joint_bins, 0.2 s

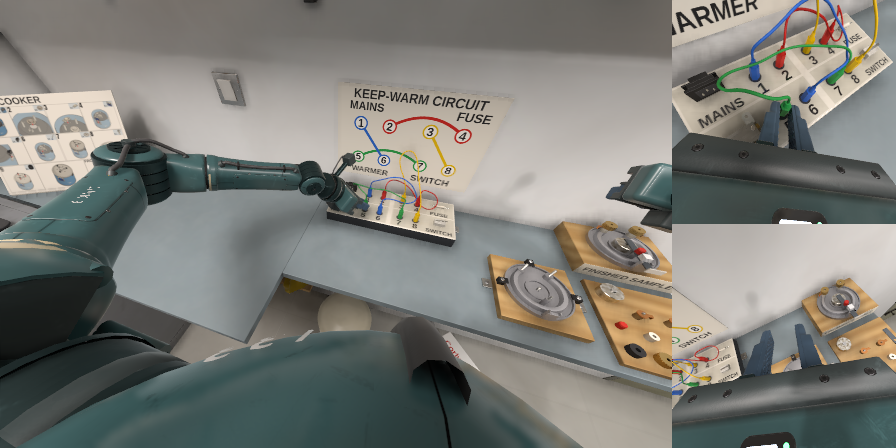R joints 127 72 -122 126 -132 68 -101, 513 -343 1175, 78 -21 -59, -26 -97 -1, 30. L joints 79 41 -101 89 71 -25 13, 596 101 968, 52 -52 -67, -71 -71 0, 13. Torso joints 481. Base. Head 18 47. Camera 104 25 1409, 65 21 -73, 31 -95 0

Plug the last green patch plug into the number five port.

128 128 128 128 128 128 128 68 128 128 128 128 125 128 130 0 128 128 128 128 128 128
